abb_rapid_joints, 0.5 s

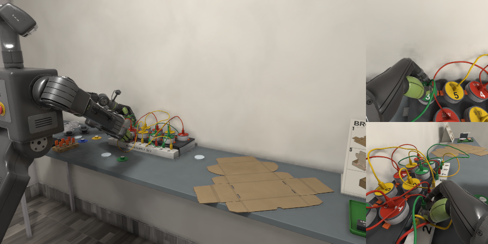R joints 56 -4 -84 65 3 -107 165, 578 -20 855, 70 -2 -72, 5 -100 8, 9, tips 15 29 125, 15 64 126, 6 43 74, -10 40 66, -22 39 59. L joints 77 19 -93 50 76 -23 67, 730 65 918, 17 -64 -75, -97 -25 -1, 0, tips 15 -35 125, 16 -54 126, 6 -43 74, -10 -41 66, -21 -39 59. Torso joints 431. Base. Camera -522 -1027 1339, 83 49 -26, 51 -86 0
T_ROB_R: MoveAbsJ [56.5,-3.8,-84.0,64.8,2.6,-107.1,164.5], vmax, fine, tool0;
T_ROB_R: g_MoveTo 9.5;
T_ROB_R: Set_thumb [15.0,29.2,124.8];
T_ROB_R: Set_index [15.3,63.9,125.9];
T_ROB_R: Set_middle [5.8,43.4,74.3];
T_ROB_R: Set_ring [-10.0,39.9,65.8];
T_ROB_R: Set_little [-21.6,38.9,59.4];
T_ROB_L: MoveAbsJ [76.6,19.4,-92.9,49.9,75.6,-22.8,66.9], vmax, fine, tool0;
T_ROB_L: g_MoveTo 0.0;
T_ROB_L: Set_thumb [15.1,-34.9,124.8];
T_ROB_L: Set_index [16.2,-54.5,125.8];
T_ROB_L: Set_middle [6.1,-43.2,74.3];
T_ROB_L: Set_ring [-10.1,-40.6,65.8];
T_ROB_L: Set_little [-21.1,-39.1,59.4];
Set_torso [431.3];
Set_base [0.0,0.0,0.0];

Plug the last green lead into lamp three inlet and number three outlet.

T_ROB_R: MoveAbsJ [56.5,-3.9,-84.0,64.3,2.6,-106.8,164.5], vmax, fine, tool0;
T_ROB_R: Set_thumb [14.9,29.2,124.8];
T_ROB_R: Set_index [15.1,63.7,125.9];
T_ROB_R: Set_middle [6.2,43.2,74.3];
T_ROB_R: Set_little [-21.1,39.0,58.7];
T_ROB_L: MoveAbsJ [73.3,20.0,-90.5,48.1,83.1,-18.1,51.1], vmax, fine, tool0;
T_ROB_L: g_MoveTo 0.5;
T_ROB_L: Set_thumb [16.9,-51.7,118.4];
T_ROB_L: Set_index [19.4,-36.2,118.2];
T_ROB_L: Set_middle [6.2,-43.3,68.7];
T_ROB_L: Set_ring [-10.0,-40.5,61.1];
T_ROB_L: Set_little [-20.3,-39.6,55.3];
